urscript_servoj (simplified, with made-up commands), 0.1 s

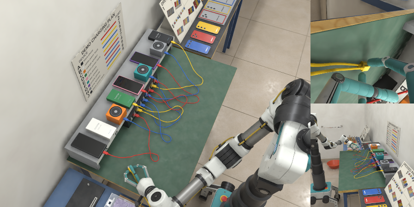R joints 25 -22 -67 55 -40 -92 97, 567 166 13, 71 -39 -59, 52 -28 81, 46, tips 0 53 154, 15 8 200, -15 8 200. Torso joints 433. Base. Camera 223 572 1385, 25 -49 -83, -90 -44 -1
servoj([0.4307, -0.3858, -1.1691, 0.9680, -0.6933, -1.5989, 1.6923])
rq_move(188)
set_thumb([0.000, 0.053, 0.154])
set_index([0.015, 0.008, 0.200])
set_middle([-0.015, 0.008, 0.200])
set_torso([0.433])
set_base([0.000, 0.000, 0.0000])

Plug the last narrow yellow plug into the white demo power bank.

servoj([0.4287, -0.3953, -1.1608, 0.9721, -0.6787, -1.6093, 1.6889])
set_middle([-0.015, 0.009, 0.200])
set_base([0.000, 0.000, 0.0001])
